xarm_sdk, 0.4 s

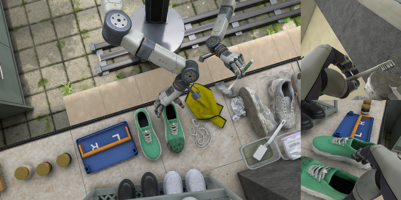R 670 81 114, 47 19 -86, 37 -93 0, 96, tips 15 -12 123, 21 106 124, 4 106 125, -12 107 121, -28 102 104. L 481 413 83, 78 61 -12, -17 2 -98, 6, tips 16 -35 124, 24 -56 126, 6 -56 125, -10 -43 55, -22 -42 50. Base. Camera 752 -11 1066, -13 0 -99, -5 100 0
right.set_servo_cartesian([670.1, 80.9, 114.1, 179.9, -30.4, 21.9])
right.set_gripper_position(850)
right.move_thumb(15.0, -12.3, 122.9)
right.move_index(20.9, 106.1, 124.0)
right.move_middle(4.0, 106.2, 125.4)
right.move_ring(-12.4, 106.7, 121.4)
right.move_little(-27.5, 101.7, 103.6)
left.set_servo_cartesian([480.9, 413.4, 83.5, -97.2, 7.1, -53.1])
left.set_gripper_position(53)
left.move_thumb(15.7, -34.9, 124.2)
left.move_index(23.6, -55.6, 125.5)
left.move_middle(5.7, -56.3, 124.8)
left.move_ring(-9.9, -43.1, 55.5)
left.move_little(-22.1, -41.5, 50.5)
base.move(0.0, 0.0, 0.0)

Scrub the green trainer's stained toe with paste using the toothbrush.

right.set_servo_cartesian([670.0, 80.8, 114.2, 180.0, -30.3, 21.9])
right.move_thumb(15.0, -12.2, 122.5)
right.move_index(21.0, 105.4, 123.9)
right.move_middle(3.8, 105.5, 124.9)
right.move_ring(-13.0, 106.9, 121.5)
right.move_little(-28.1, 104.1, 102.1)
left.set_servo_cartesian([480.9, 413.6, 83.5, -97.4, 6.8, -53.0])
left.set_gripper_position(0)
left.move_thumb(17.6, -47.0, 120.2)
left.move_index(22.2, -47.2, 122.4)
left.move_middle(5.4, -50.4, 122.0)
left.move_ring(-10.0, -43.3, 55.3)
left.move_little(-21.8, -41.5, 50.4)
